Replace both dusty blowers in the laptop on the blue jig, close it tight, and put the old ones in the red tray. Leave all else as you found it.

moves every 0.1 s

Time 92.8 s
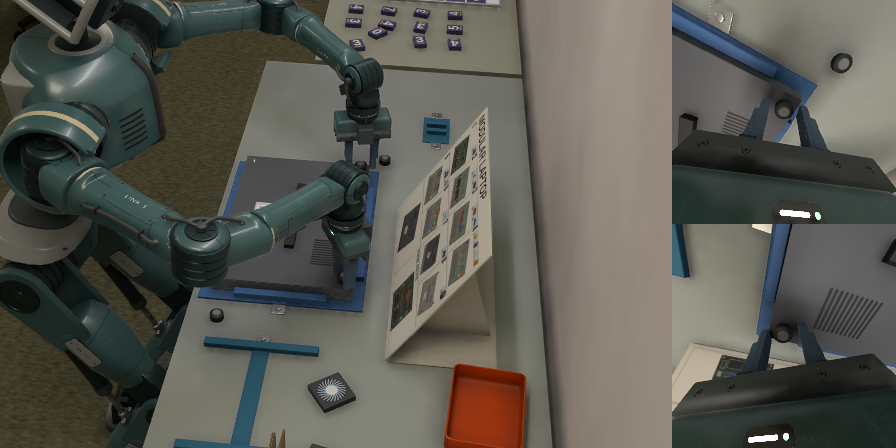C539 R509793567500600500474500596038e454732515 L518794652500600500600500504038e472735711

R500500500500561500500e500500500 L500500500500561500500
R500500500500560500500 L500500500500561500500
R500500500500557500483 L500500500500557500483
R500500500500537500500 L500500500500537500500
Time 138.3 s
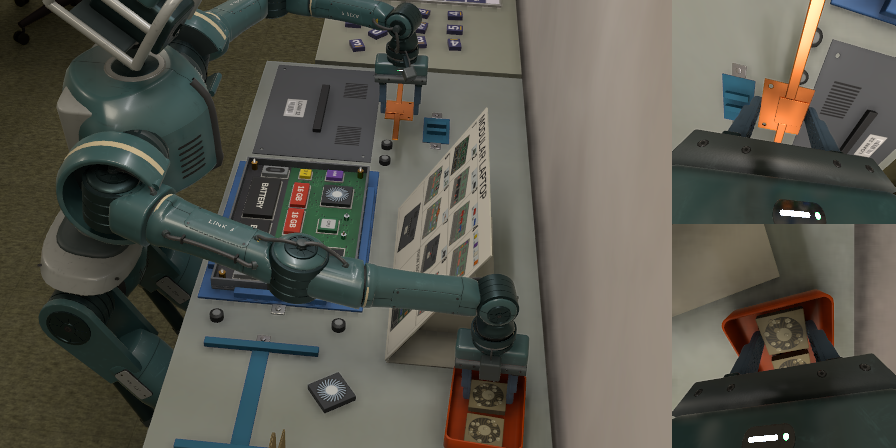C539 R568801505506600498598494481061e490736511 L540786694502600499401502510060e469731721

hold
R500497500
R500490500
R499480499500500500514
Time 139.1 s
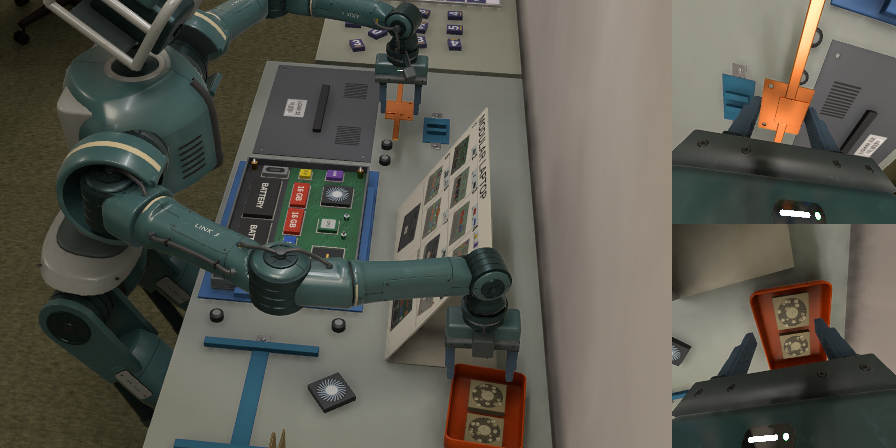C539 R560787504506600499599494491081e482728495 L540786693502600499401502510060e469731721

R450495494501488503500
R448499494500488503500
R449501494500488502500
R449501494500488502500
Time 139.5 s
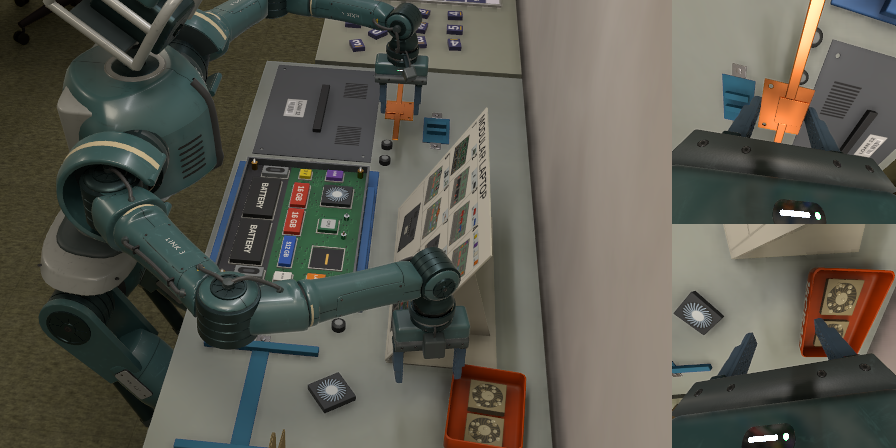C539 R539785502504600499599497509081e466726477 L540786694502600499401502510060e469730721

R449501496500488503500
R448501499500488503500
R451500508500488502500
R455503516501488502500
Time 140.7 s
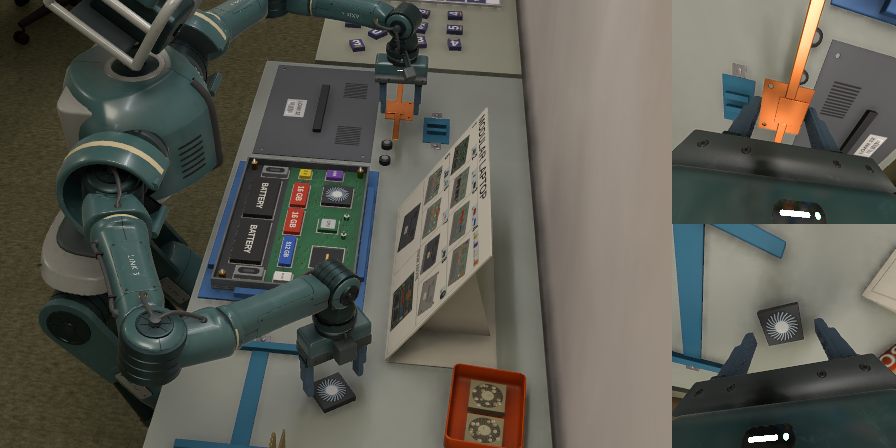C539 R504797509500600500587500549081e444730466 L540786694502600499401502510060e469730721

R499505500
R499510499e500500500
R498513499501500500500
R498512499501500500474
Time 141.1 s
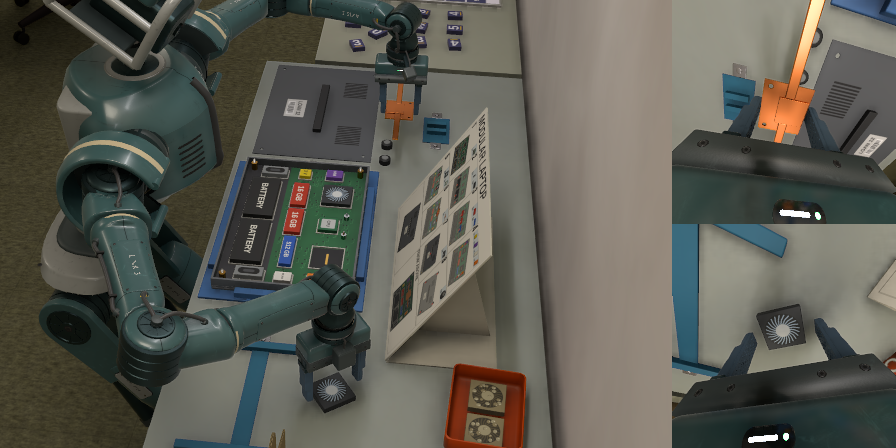C539 R504800509500600500587500549081e444730466 L540786693502600499401502510060e469730721

R499508499
R500503500
hold
hold
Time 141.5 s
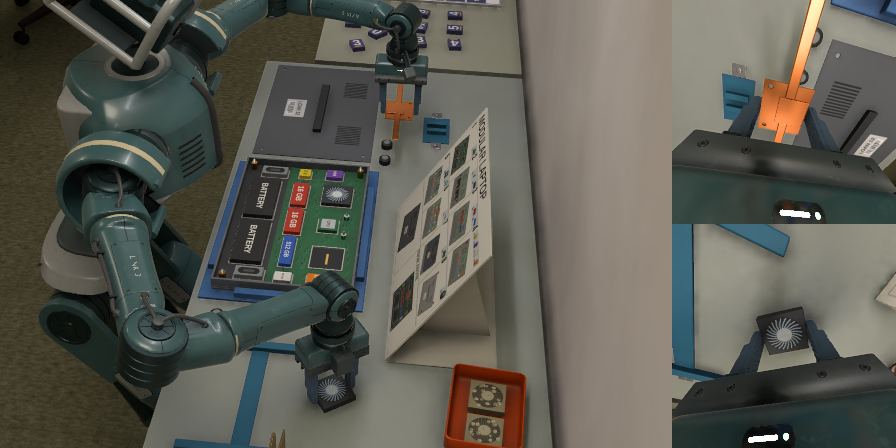C539 R503803509500600501587500548059e444731466 L540786694502600499401502510060e469730721

hold
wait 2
R500490500
R500479501500499500500
R500467507500494500500
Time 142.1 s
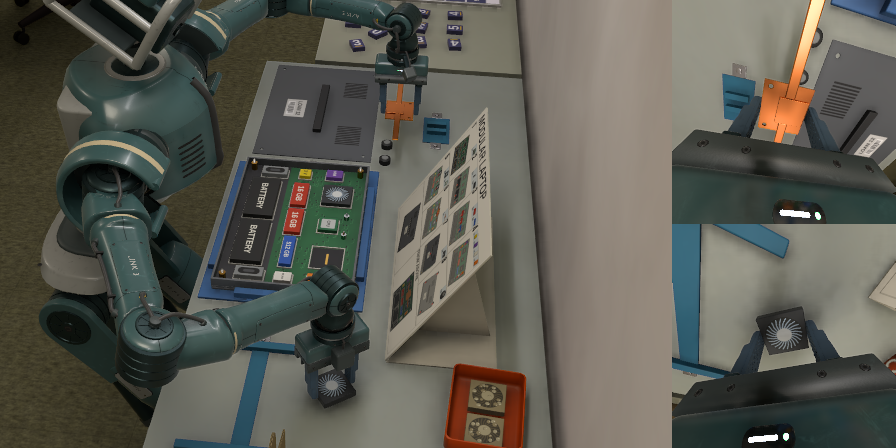C539 R503798509500600501587500549058e443730466 L540786693502600499401502510060e469730721

R500462517500489500500
R500469531500486500500
R500482542500486500500e528492510
R499493548500486501500
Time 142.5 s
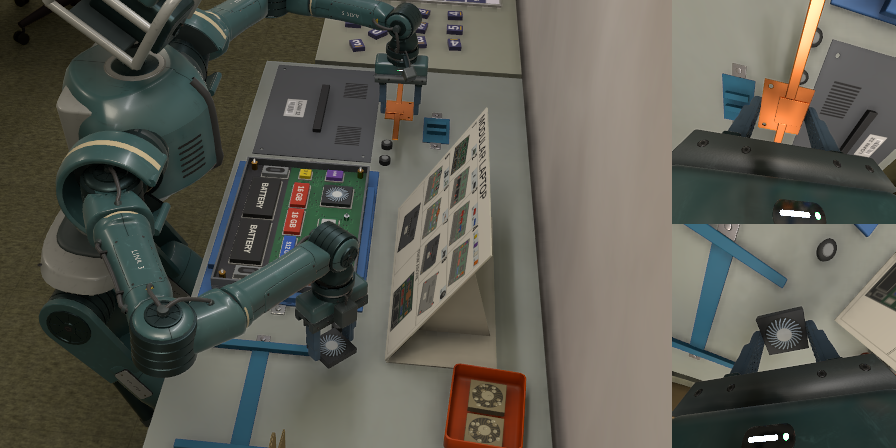C539 R503786521500600501577500564058e450726468 L540786693502600499401502510060e469730721

R499498550500486500500
R499500551500486500500
R499500550501486500500
R499500551501485500500
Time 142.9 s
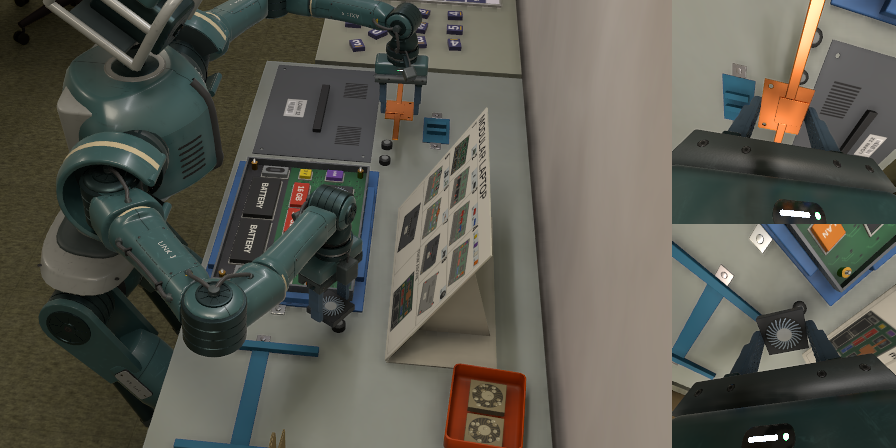C539 R502785543500600500561500579058e465727477 L540786693502600499401502510060e469731721

R499500550500486500500
R499499551500486500500e536498535
R500499550501486500500e533496538
R499500550501486500500
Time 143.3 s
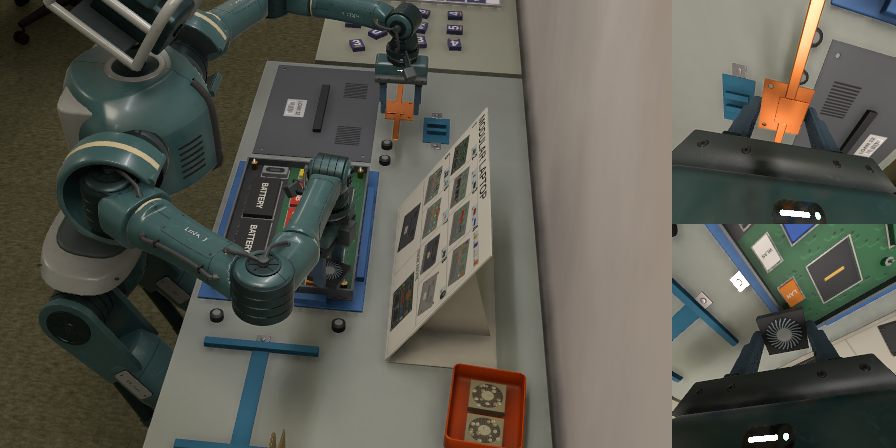C539 R502785564499600500543500590058e481726492 L540786694502600499401502510060e469731721

R499501549501486500500
R499507547500486500500
R500514541500486500500
R500520526501486500500
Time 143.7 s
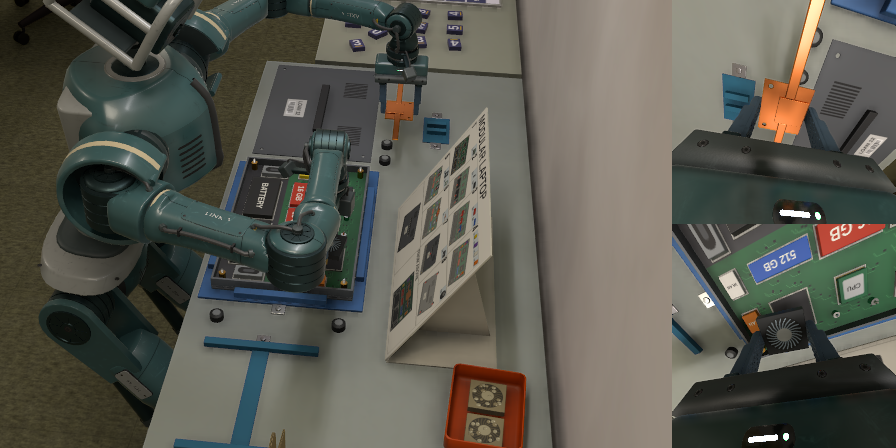C539 R501788584499600500523500597058e491728510 L540786694502600499401502510060e469731721

R500521511501487500500
R499513501500492499500
R500504500
hold
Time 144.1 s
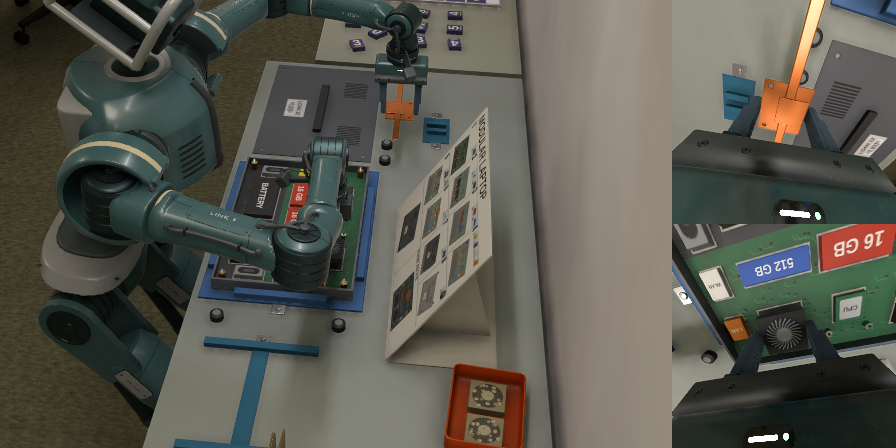C539 R501794587500600500511500599058e491731513 L540786693502600499401502510060e469731721

hold
R499503499501500500500
R499506499
R499507499
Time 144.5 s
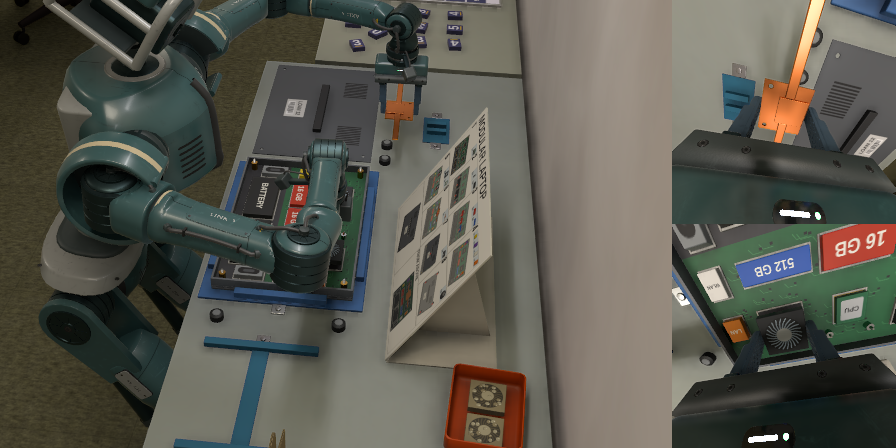C539 R501795587500600501511499599058e491732512 L540786693502600499401502510060e469731721

R500506500
R500506500
R500505500
R500504500
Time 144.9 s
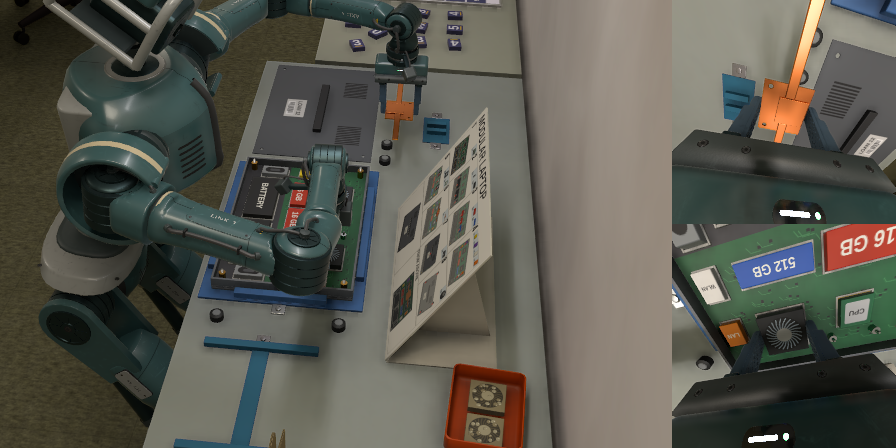C539 R501798587500600501511499599058e491733512 L540786694502600499401502510060e469731721

R500504500
hold
hold
R500501500500500500514 L499499489
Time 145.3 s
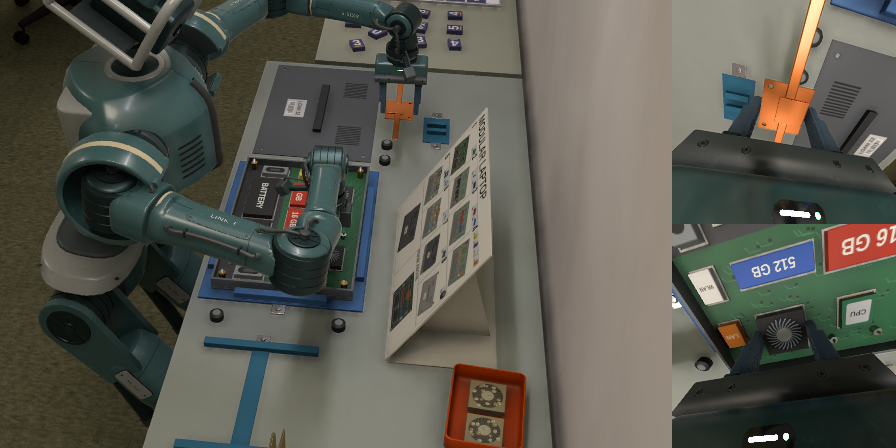C539 R501798587500600501511499599058e491734513 L540786694502600499401502510060e469730721

R500500499501500500500 L498499477
L496499463
R500497500 L495499455
R500489500 L496499460
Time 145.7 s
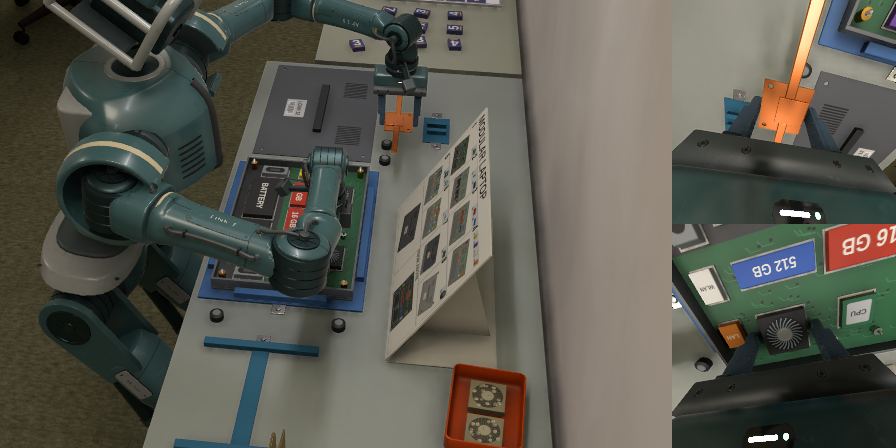C539 R501798587499600502511498599072e491734512 L539785679502600499401502510060e474732718

R501479498 L497499471
R504472487500498500500 L498499485
R508470474500495500470 L499499495
R512480462500494500500
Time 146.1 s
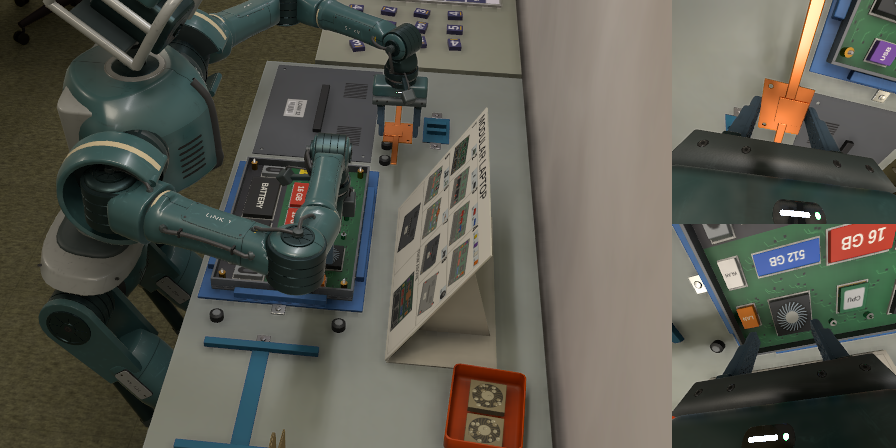C539 R502787581500600502507498600067e489728507 L538785671502600499401502510060e477732716

R515492454499494500500
R516499451499494501500
R517501450500494500500
R517501451500494500500
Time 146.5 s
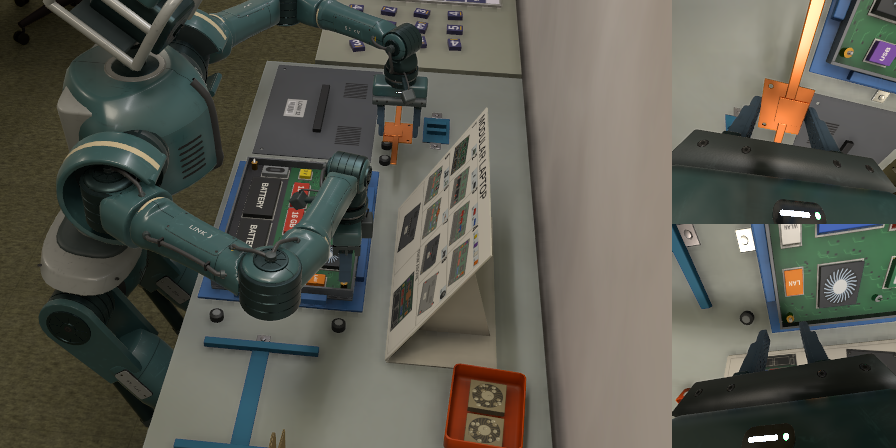C539 R510785561499600501498499600042e480727491 L538785671502600499401502510060e477732716

R516500450499494500500
R516500450499494500500e478495477
R517501451500495499500
R517500451500495499500
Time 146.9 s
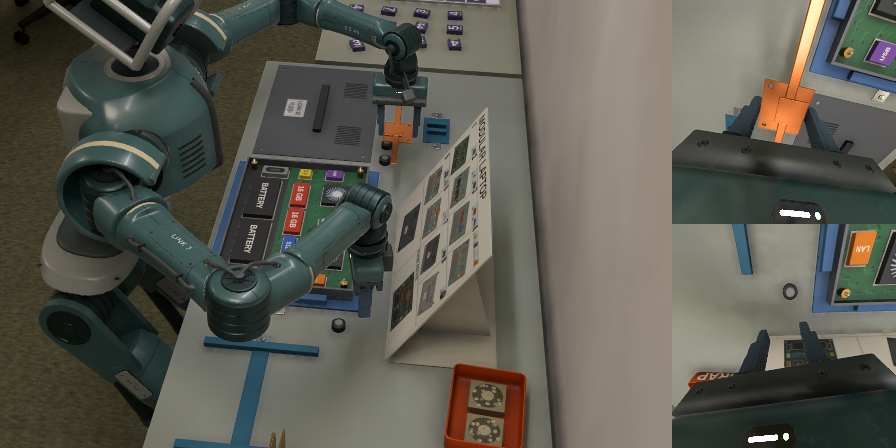C539 R517785540500600501490499599042e470726481 L538785671502600499401502510060e477732716

R516500450499494500500
R516500451499494500500
R515501454500494500500
R512500462500494500500
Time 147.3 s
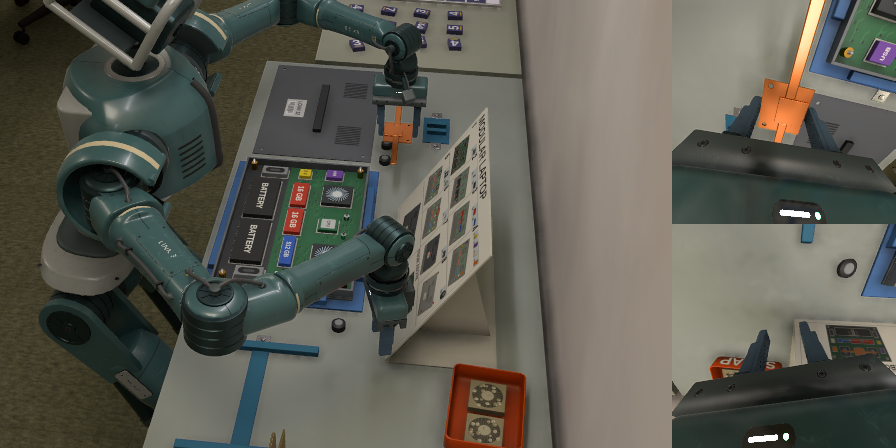C539 R524786519499600501481499598042e463726476 L538785671502600499401502510060e477732716

R509500473499494500500
R505500487
hold
R500500499
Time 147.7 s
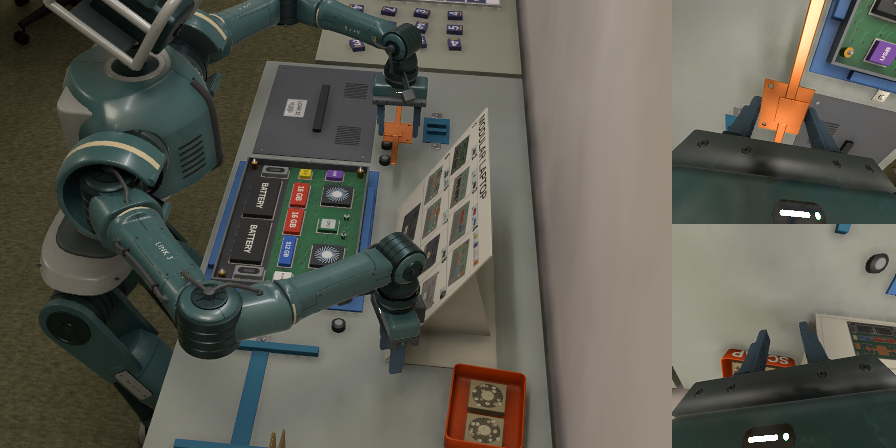C539 R527786511499600500476500597042e462726475 L538785671502600499401502510060e477732716

hold
B499501500
B492505500
B481512500
B468520500
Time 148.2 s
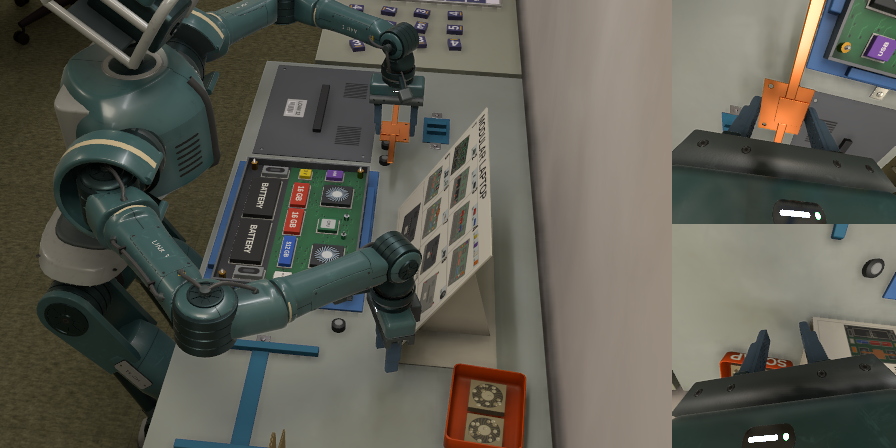C539 R524786514499600500476499597042e459726477 L535785674501600499401501510060e474732719

R498498502500500499500 B458526500
B453529500
B451530500
B454529500
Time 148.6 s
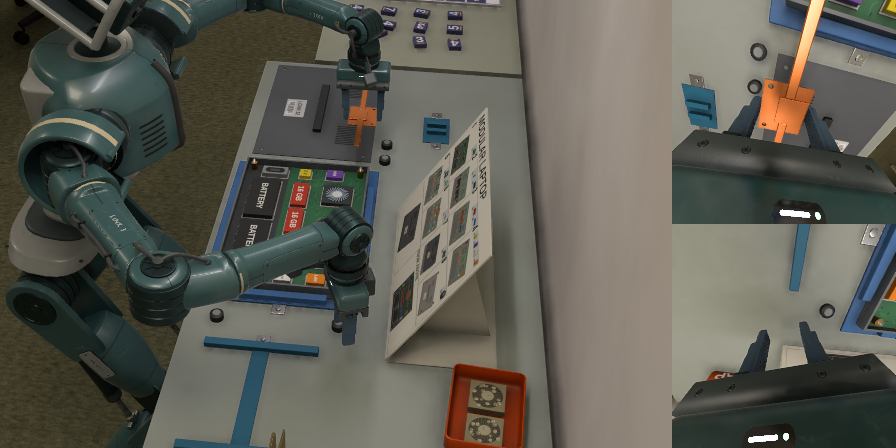C539 R506786528500600500476500597042e441726491 L517785688502600499401502510060e456732733

B462524500
B473517500
B486509500
hold
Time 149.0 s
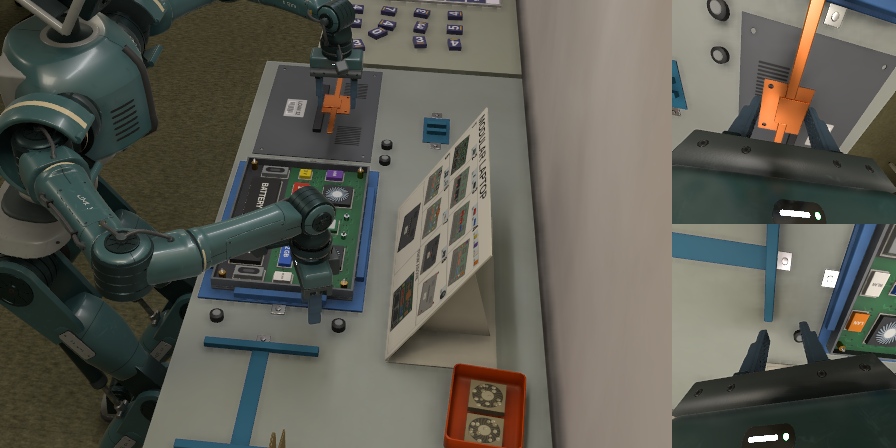C539 R494785538500600500476500597042e429726501 L505785698502600499401502510060e444732743

hold
hold
hold
hold
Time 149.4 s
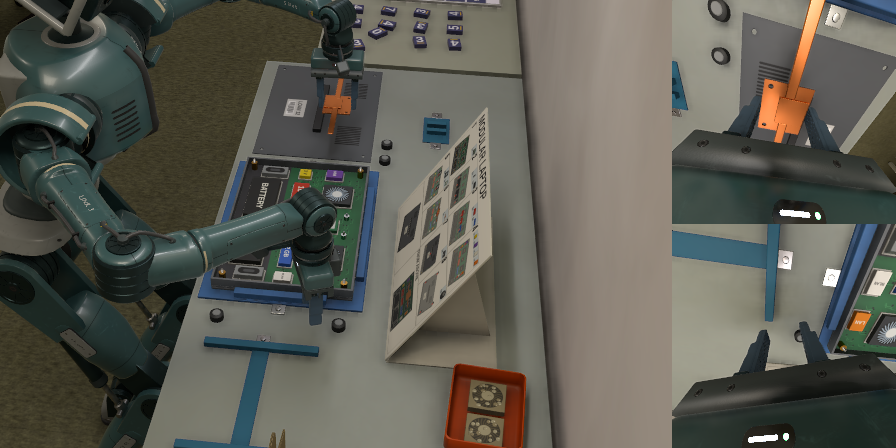C539 R495786538500600500476500597042e430726501 L506785697502600499401502510060e445732742

hold
R507500505 L499499489
R515500511500496500500 L499499476
R522505516500477500500 L499500462
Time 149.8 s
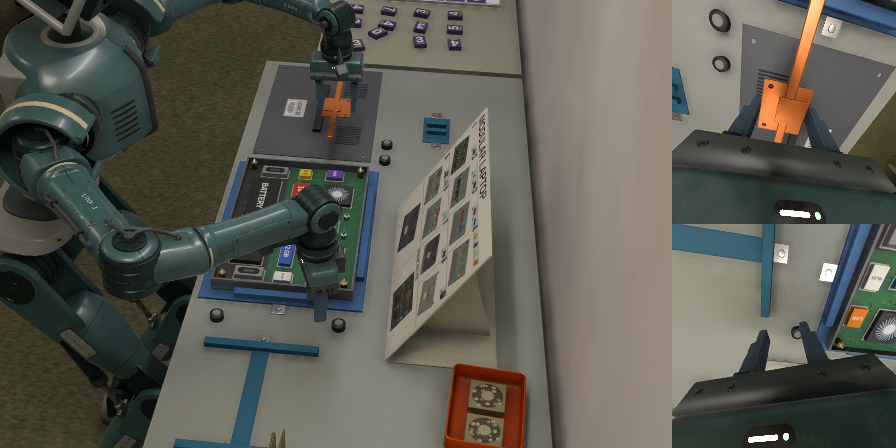C539 R498786540500600500474500597042e433727503 L506785693502600499401502510060e447733741

R525510518500457500500 L499500453
R521518515500448499500 L498499448
R513523509500446499500 L498499446
R506522504500445500500 L497499445
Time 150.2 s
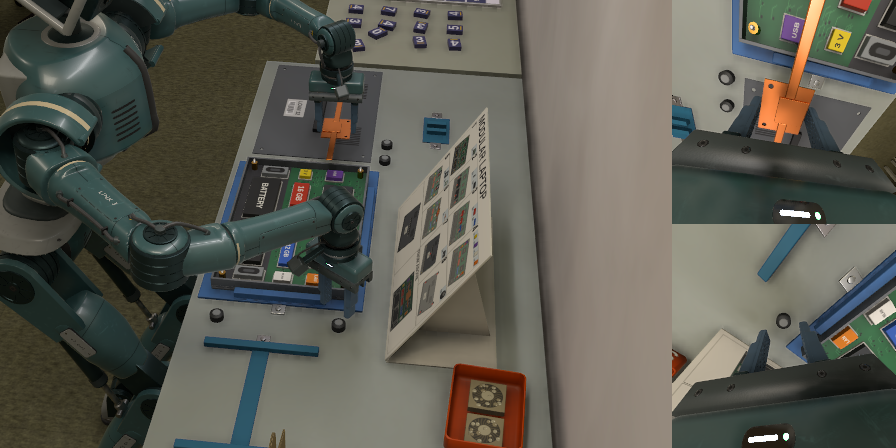C539 R506793546500600500417500556042e441730510 L506785671502600499401502510060e458735730

R502517501500449500500 L498500447
R501509500500468499500 L498500447e524500463
R500503500500488499500 L498499446
L498498447
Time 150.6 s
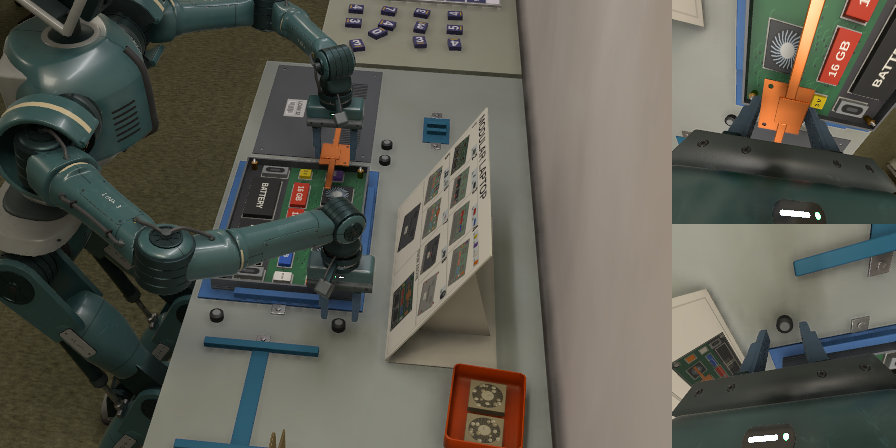C539 R507797547500600500401500511042e441732511 L505785648501600499401501510060e469736714

L498499447
L498500446
L498501446
L498505449
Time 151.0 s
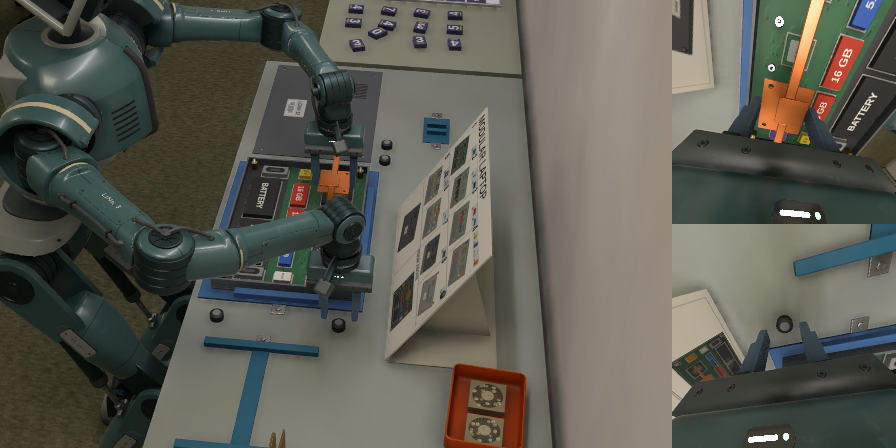C539 R507797547500600500401500511042e441732511 L505786624501600499401501510060e476737694

L498510454
L499518470
L500521487
L500514497
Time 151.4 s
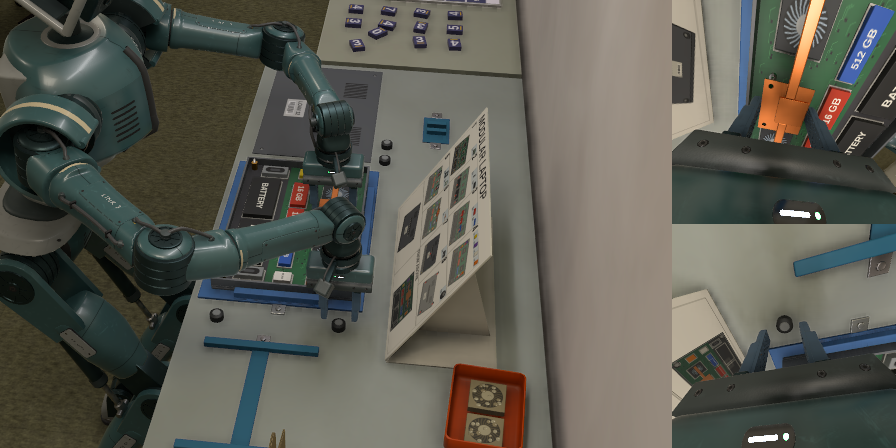C539 R507797547500600500401500511042e441732511 L505792611502600499401502510060e477740681

hold
hold
hold
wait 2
L501499500
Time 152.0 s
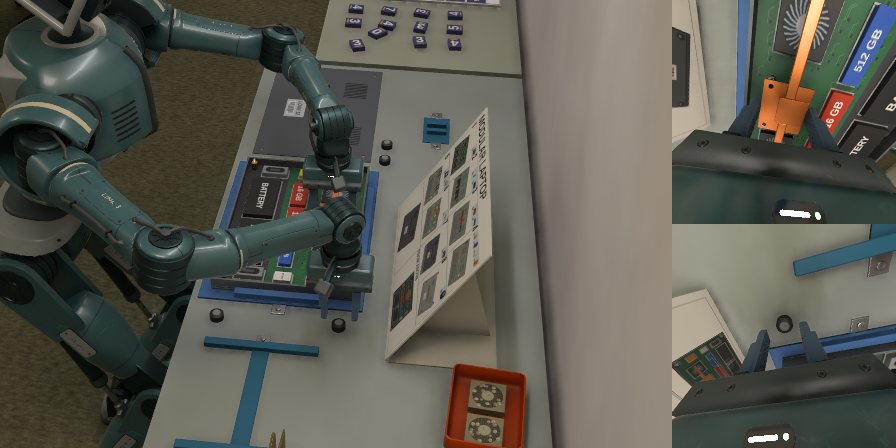C539 R507797547500600500401500511042e441732511 L504794611502600499401502510060e477740681

L502499501
hold
hold
hold
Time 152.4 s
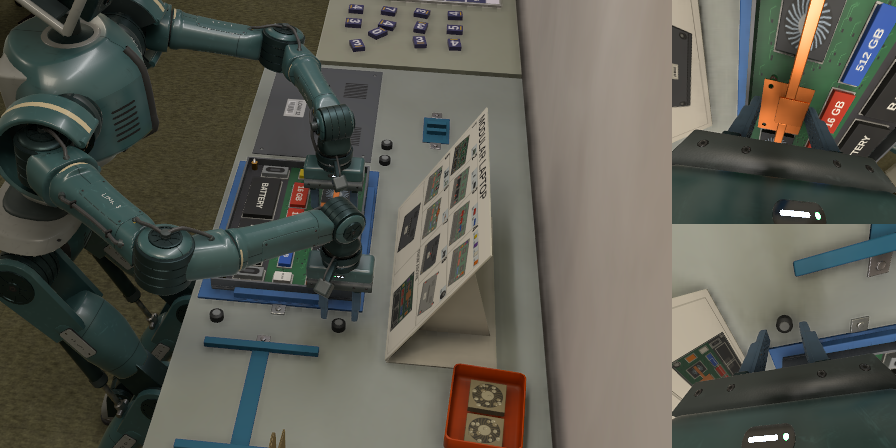C539 R507797547500600500401500511042e441732511 L505794611502600499401502510060e477740681

R499506499 L499503499
R499511499 L498507498
R499513499e501501501 L498508498
R499512499 L499506499
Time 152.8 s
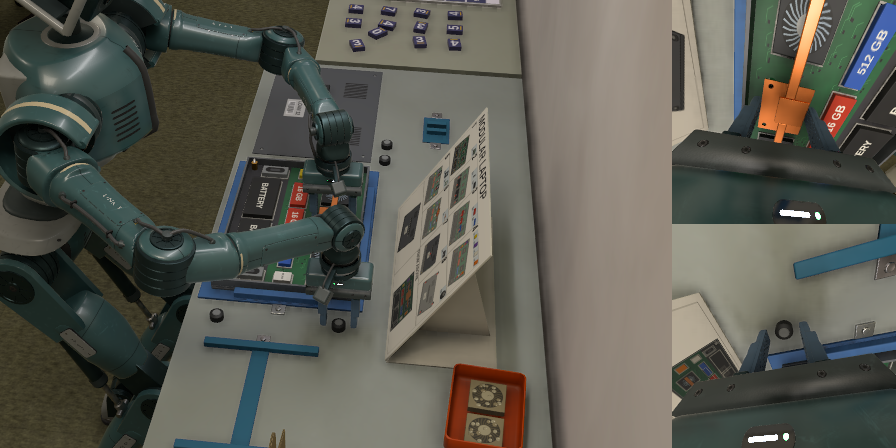C539 R506802546500600500401500511042e441733511 L504796610502600499401502510060e477741681

R499508499499500500500 L500504500
R500504500499500500479 L500503500
L499504500
L499504500
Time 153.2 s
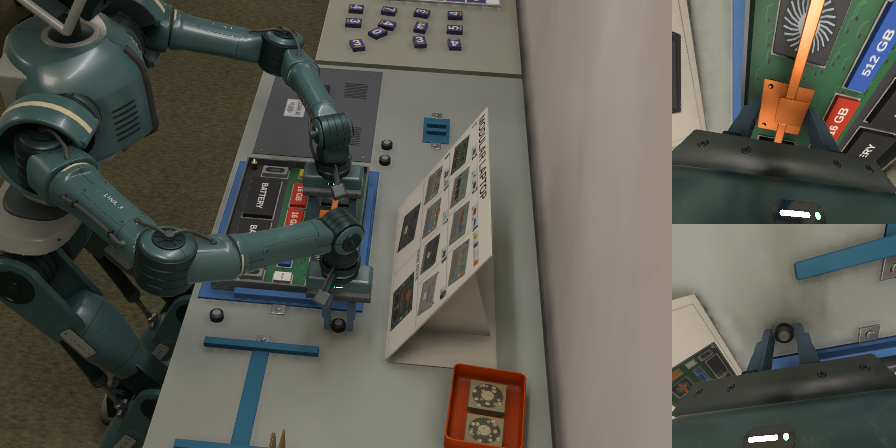C539 R506803546500600499401500511025e442734511 L505798610502600499401502510060e476742681

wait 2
L499502500
L499504500
L499506500
L499509500
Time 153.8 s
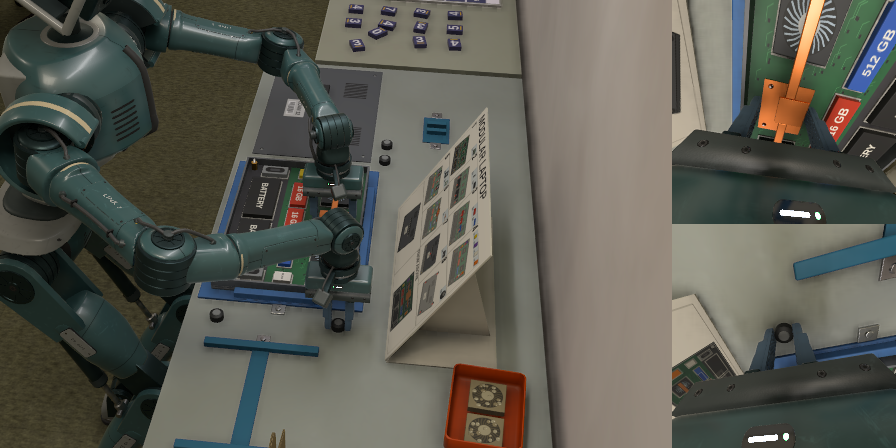C539 R506803546500600499401500511024e442733511 L505798610502600499401502510060e476742680

L499510500
L498512500
L498515500
L498517500
L498519500
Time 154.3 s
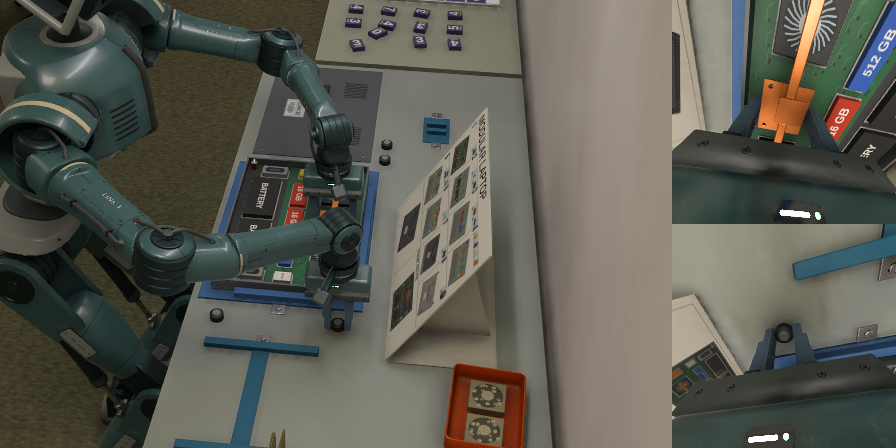C539 R506803546501600499401501511024e442733511 L505798610502600499401502510060e476742680

L498522500
L498524500
L502501500
L500501499
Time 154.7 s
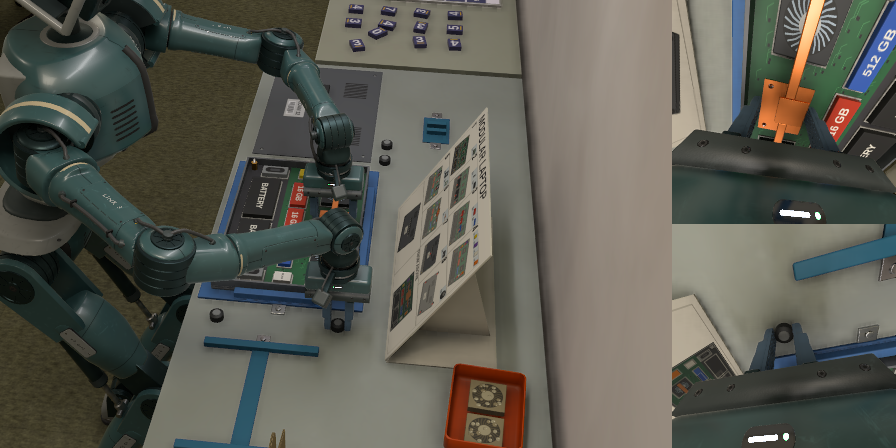C539 R506803546500600499401500511024e441734511 L505798610501600499401501510060e476742680

hold
hold
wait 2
L499501499
R500501500 L498500499
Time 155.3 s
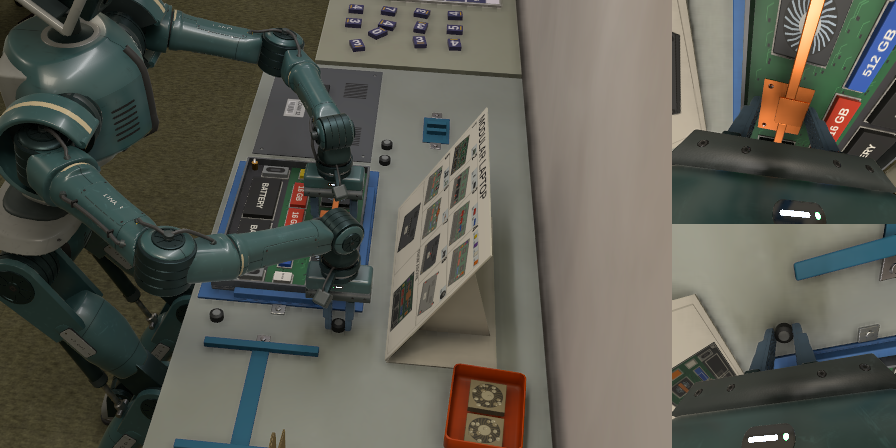C539 R506803546500600499401500511024e442734511 L505798610501600499401501510060e476742680

L498499499500500499500
hold
hold
L499500499500500499512
L498501499
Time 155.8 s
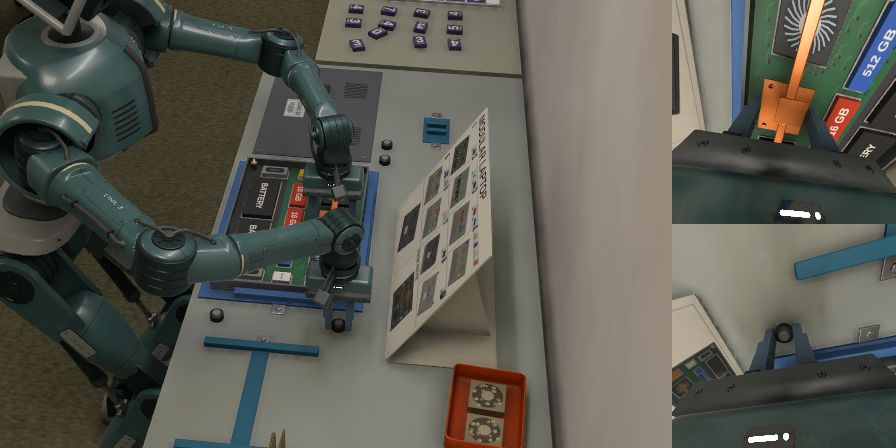C539 R506803546500600499401500511024e442734511 L504798610501600499401501510060e476742680

hold
L500500500
L501493500
L500486500500503500500
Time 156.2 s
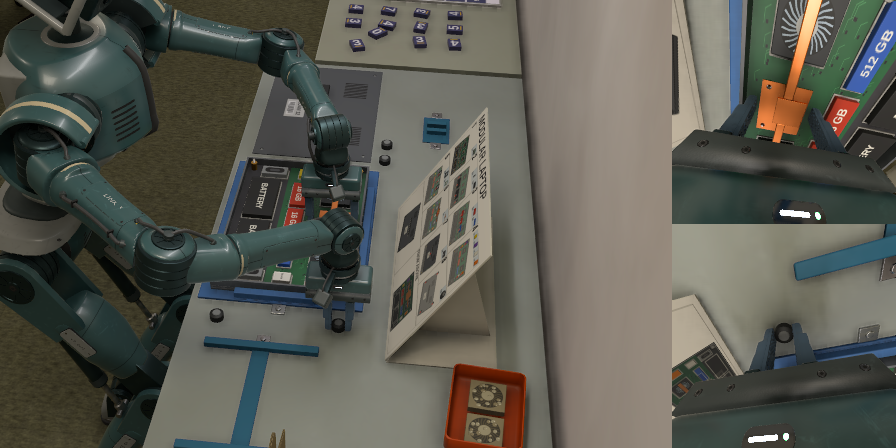C539 R506803546500600499401500511024e442734511 L504797610502600499401502510072e477742680

L499483500500521500500
L498484501500541500469
L495484501501551500500
L491485501501553500500
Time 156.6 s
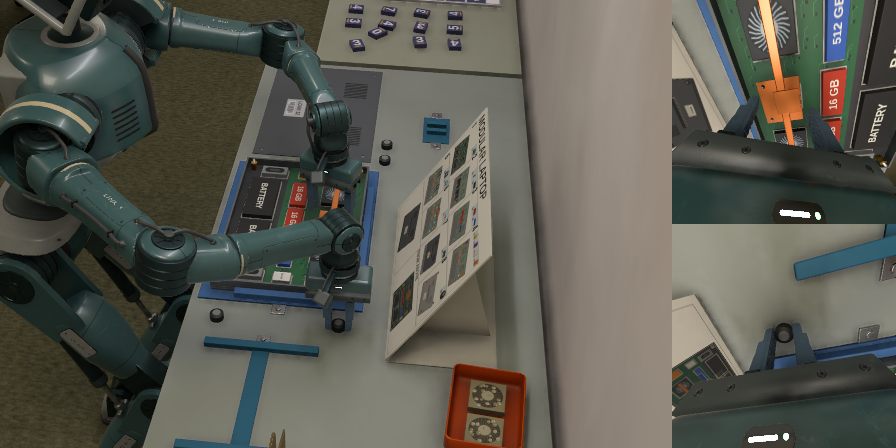C539 R506803546500600499401500511024e442734511 L503790610502600499418502557063e477737681

L488488502501553500500
L484492503501553500500
L480495503501553500500
L478498504501552500500
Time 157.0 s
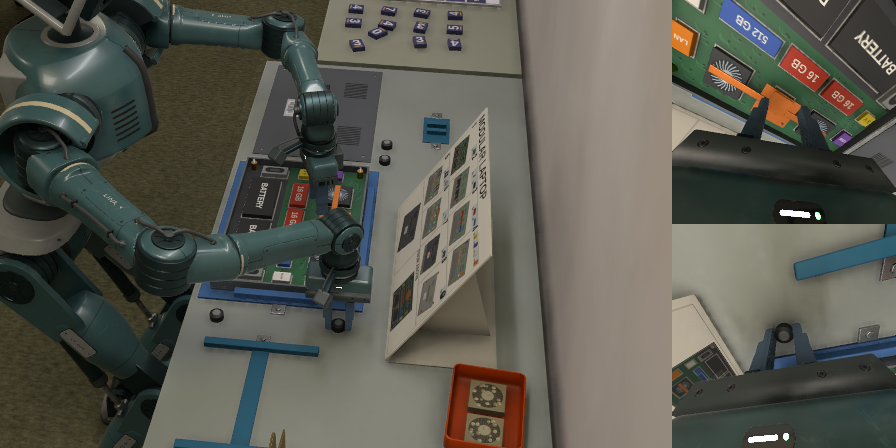C539 R506803546500600499401500511024e442734511 L496786611501600499483501599041e478734684

L479500504501552501500
L481501503501552501500
L484502502501552500500
L487504502500553500500
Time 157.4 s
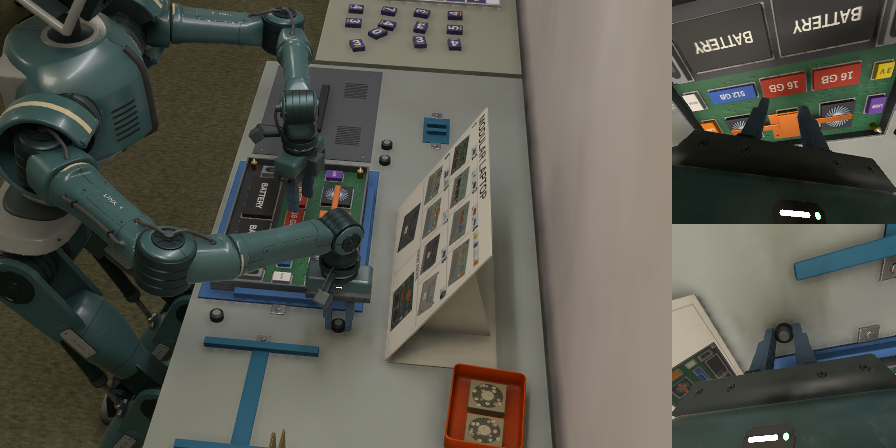C539 R506803546500600499401500511024e442734511 L488786612500600500557500582041e477734686

L492507501500553500500
L496508501500552500500
L498507500500552500500
L499506500500549500500
